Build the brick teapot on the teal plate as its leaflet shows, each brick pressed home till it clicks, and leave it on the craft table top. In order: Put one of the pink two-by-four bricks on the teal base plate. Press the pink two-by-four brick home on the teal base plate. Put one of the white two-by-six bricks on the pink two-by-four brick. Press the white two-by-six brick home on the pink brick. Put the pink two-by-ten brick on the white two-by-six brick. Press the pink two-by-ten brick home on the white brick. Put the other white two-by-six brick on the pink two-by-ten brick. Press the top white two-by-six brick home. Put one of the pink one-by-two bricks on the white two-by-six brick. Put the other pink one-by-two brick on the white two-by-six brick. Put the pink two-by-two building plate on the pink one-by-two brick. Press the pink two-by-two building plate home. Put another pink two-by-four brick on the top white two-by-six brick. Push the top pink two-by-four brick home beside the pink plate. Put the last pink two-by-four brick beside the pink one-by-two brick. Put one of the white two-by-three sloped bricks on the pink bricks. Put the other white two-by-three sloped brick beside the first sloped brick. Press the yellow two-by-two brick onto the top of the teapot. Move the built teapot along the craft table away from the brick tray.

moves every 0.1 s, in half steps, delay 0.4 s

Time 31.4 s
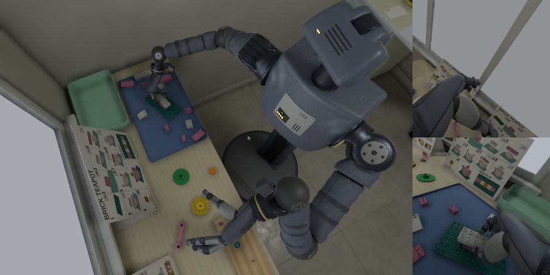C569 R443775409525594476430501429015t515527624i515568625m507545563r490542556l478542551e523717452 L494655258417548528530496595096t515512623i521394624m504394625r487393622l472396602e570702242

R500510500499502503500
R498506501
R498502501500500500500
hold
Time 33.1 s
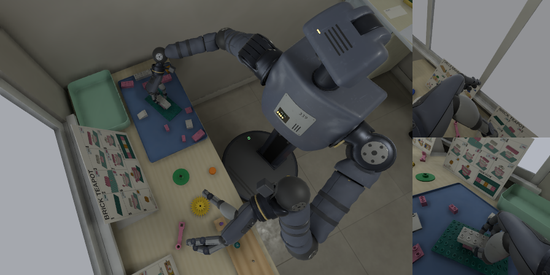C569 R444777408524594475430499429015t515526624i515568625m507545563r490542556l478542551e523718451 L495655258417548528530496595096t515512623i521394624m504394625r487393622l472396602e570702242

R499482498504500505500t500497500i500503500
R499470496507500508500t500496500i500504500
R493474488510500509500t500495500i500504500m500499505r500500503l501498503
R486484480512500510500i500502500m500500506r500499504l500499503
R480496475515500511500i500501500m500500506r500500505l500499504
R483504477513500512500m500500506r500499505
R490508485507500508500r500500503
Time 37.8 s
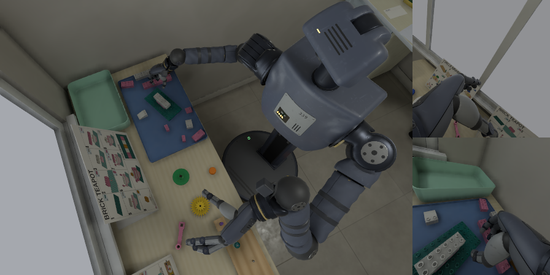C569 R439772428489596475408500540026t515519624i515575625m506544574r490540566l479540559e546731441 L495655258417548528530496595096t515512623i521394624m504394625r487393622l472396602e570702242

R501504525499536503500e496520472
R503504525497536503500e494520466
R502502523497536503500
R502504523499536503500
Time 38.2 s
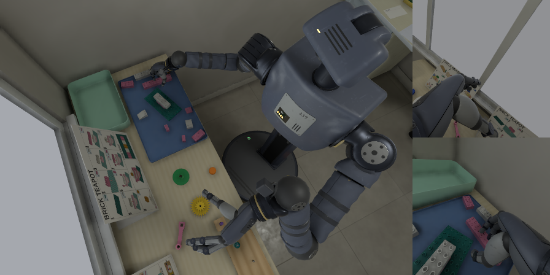C569 R439772433481596477423500564026t515519624i515575625m506544574r490540566l479540559e547737433 L495655258417548528530496595096t515512623i521394624m504394625r487393622l472396602e570702242

R500504523499534503500
R501504521499530503500
R501502515500522500500
R502502510500514500500
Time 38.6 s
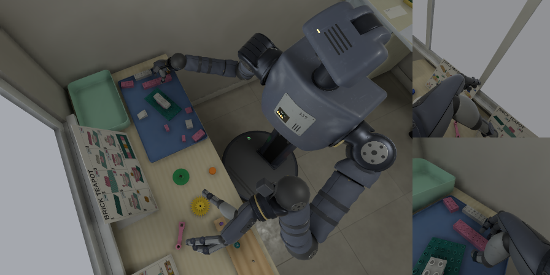C569 R439773438474595481440500580026t515519624i515575625m506544574r490540566l479540559e546741426 L495655258417548528530496595096t515512623i521394624m504394625r487393622l472396602e570702242

hold
R501500502500502500500
hold
hold
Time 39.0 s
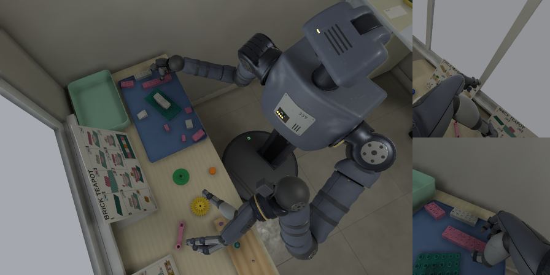C569 R439773443469594487461500592026t515519624i515575625m506544574r490540566l479540559e543744419 L494655258417548528530496595096t515512623i521394624m504394625r487393622l472396602e570702242

R488508496
R476518492
R478534491
R487546494
R495538498
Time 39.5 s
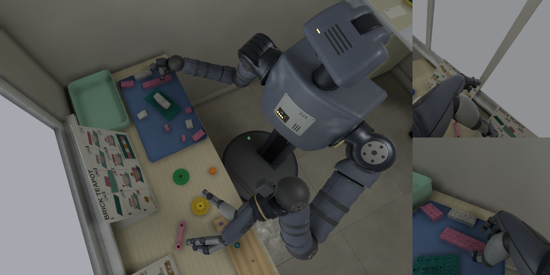C569 R439773444468594487463500593026t515519624i515575625m506544574r490540566l479540559e543745418 L495655258417548528530496595096t515512623i521394624m504394625r487393622l472396602e570702242

R499522498t500504500i500497500e503500501
R500512500t500512500i500489500
Ri500489500
R500502500t500504500i500495500
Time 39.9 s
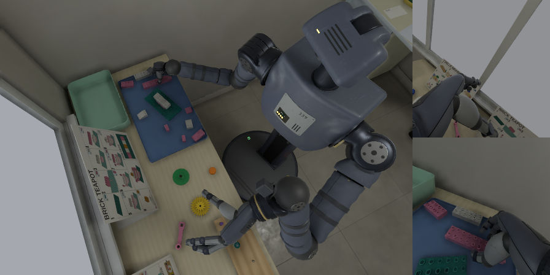C569 R435779442469594487463500593026t515519624i515575625m506544574r490540566l479540559e539745416 L494655258417548528530496595096t515512623i521394624m504394625r487393622l472396602e570702242

Rt501504498i501496498m500500499r500500499l500500499
Rt501510497i502490497m500500497r500500497l500500497
Rt501514496i502486496
Rm500500497r500500497l501500497
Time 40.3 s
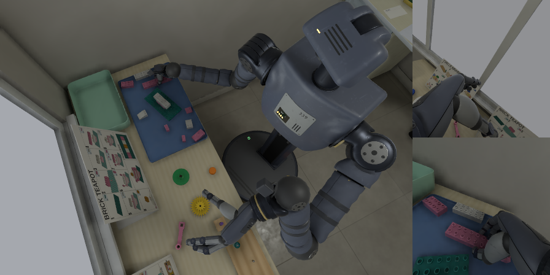C569 R434784442468594487463500593017t515525624i515569626m507544574r490540566l479540559e540745416 L495655258417548528530496595096t515512623i521394624m504394625r487393622l472396602e570702242

Rt501515496i502486496m500500497r500500497
R500496500m500500497r500500497l500500498
R500482500m500500497r500500497l500500498
R500466500500498500500m500500497r500500497l500500498
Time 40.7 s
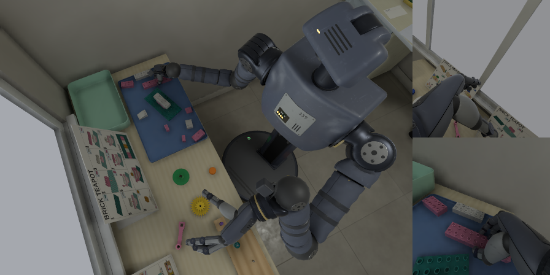C569 R434784442468594487463500593015t515526624i515567625m507544571r490540563l479540557e540745416 L494655258417548528530496595096t515512623i521394624m504394625r487393622l472396602e570702242

R500464500500484500500
R502470499500472500500m500500497r500501498l500501498
R501474497500466500500
R500474496500464500500
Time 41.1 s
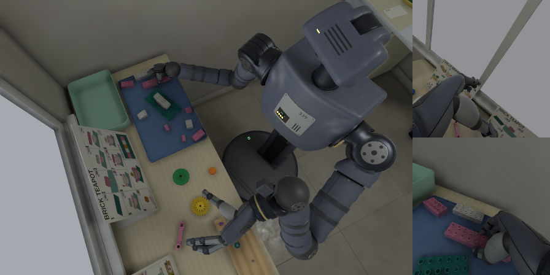C569 R434781442468594487463500593015t515526624i516568625m507544567r490540560l479540554e540745416 L494655258417548528530496595096t515512623i521394624m504394625r487393622l472396602e570702242

R501476491500462500500m500501498r500501499l500501499
R503478486500462500500
R503478484500464500500e515468550
R504482482498464501500t502514497r499501499
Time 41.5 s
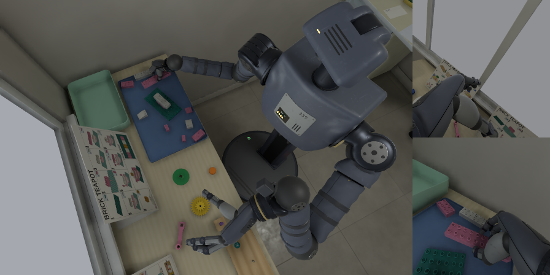C569 R435775441472594481444500583015t515526624i516568625m507544564r490540558l479541552e542742424 L495655258417548528530496595096t515512623i521394624m504394625r487393622l472396602e570702242

R505486479498462501500
R505488479500462500500
R504490477500464500500
R504492477500464500500
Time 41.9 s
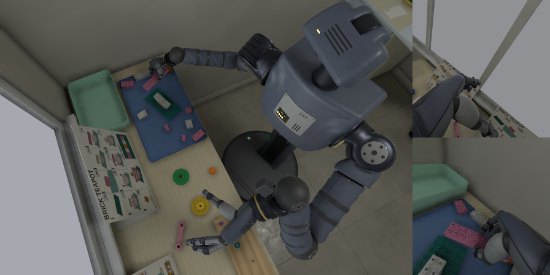C569 R435770438479594474423500564015t515526624i516568625m507545562r490541557l478542551e545736434 L495655258417548528530496595096t515512623i521394624m504394625r487393622l472396602e570702242

R506494476500464500500
R505496474498464501500
R505496474498464501500
R505496474500464500500
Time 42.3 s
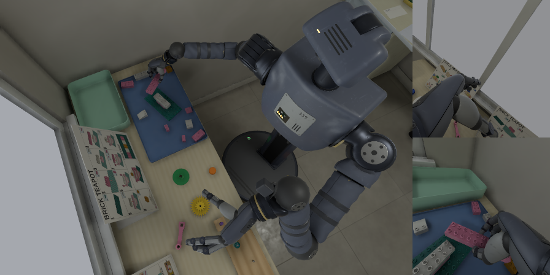C569 R437768433487594469408500539015t515526624i516567625m507545562r490542556l478542551e546729443 L494655258417548528530496595096t515512623i521394624m504394625r487393622l472396602e570702242

R505498474499462498500
R505500473499462498500
R503500473500464500500
R505498474500464500500
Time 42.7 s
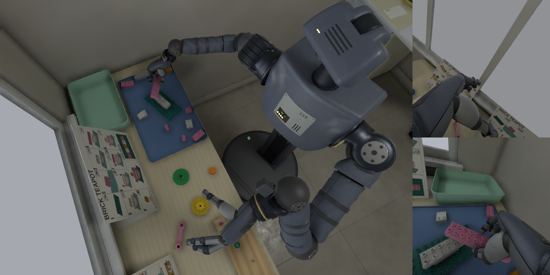C569 R438767427496594466401500512015t515526624i516567625m507545562r490542556l478542551e545723450 L495655258417548528530496595096t515512623i521394624m504394625r487393622l472396602e570702242

R505498474500464500500
R505500473500464500500
R505500473500464500500
R505500473500462500500
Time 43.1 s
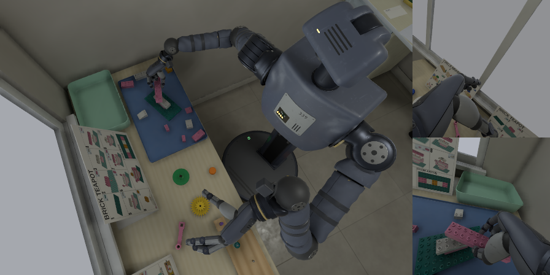C569 R440767421506594467401501484015t516526624i516567625m507545562r490542556l478542551e540718453 L494655258417548528530496595096t515512623i521394624m504394625r487393622l472396602e570702242

R505500473500462500500
R505500473500464500500
R504504477500466500500
R503508480500470500500
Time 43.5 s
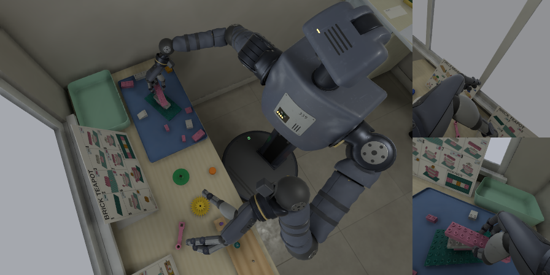C569 R441767415515594470410501457015t516526624i516567625m507545562r490542556l478542551e534716454 L494655258417548528530496595096t515512623i521394624m504394625r487393622l472396602e570702242

R502514489500480500500
R500516496500488500500
R501510497
hold
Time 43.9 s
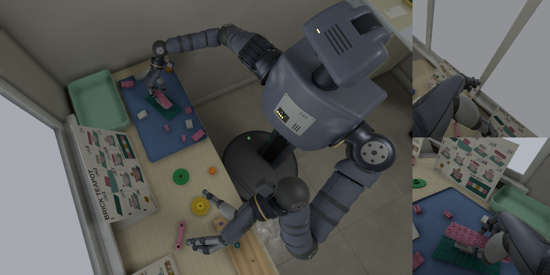C569 R443768410523594475425501434015t516526624i516567625m507545562r490542556l478542551e526715454 L495655258417548528530496595096t515512623i521394624m504394625r487393622l472396602e570702242

hold
R503506501
R503510501499500498500
R503510501
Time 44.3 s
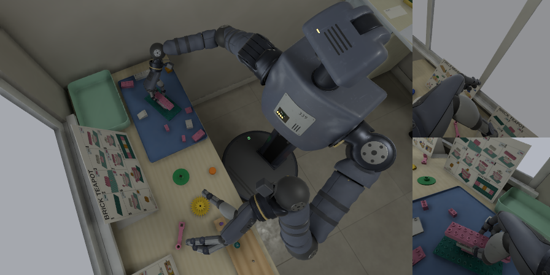C569 R443770409525594477430501428015t516526624i516567625m507545562r490542556l478542551e523716452 L494655258417548528530496595096t515512623i521394624m504394625r487393622l472396602e570702242

R500506500
R500504500
hold
hold
R499502498
